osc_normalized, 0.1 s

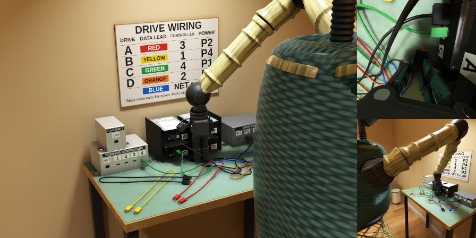R 708 -114 22, 3 -5 -100, 91 -41 5, 23. Base. Camera -493 692 619, 82 -49 -30, -52 -85 -3

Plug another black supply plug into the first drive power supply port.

[-0.003, -0.001, 0.037, 0.000, 0.000, 0.000, 0.76, 0.000, 0.000, 0.000]
